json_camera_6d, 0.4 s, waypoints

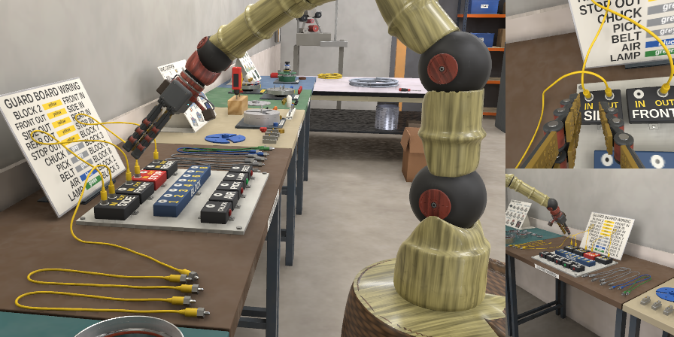R -266 -51 1266, -65 75 11, 9 -7 99, 24. Base. Camera 1322, 1 -96 -27
{"arm": {"position": [-0.266, -0.051, 1.266], "rotation": [-0.751, -0.660, 0.018, 0.088, -0.073, 0.993], "gripper": 0.024}, "base": [0.000, 0.000, 0.000]}

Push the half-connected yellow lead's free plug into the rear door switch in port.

{"arm": {"position": [-0.223, -0.014, 1.186], "rotation": [-0.910, -0.324, 0.258, 0.222, 0.143, 0.964], "gripper": 0.024}, "base": [0.000, 0.000, 0.000]}
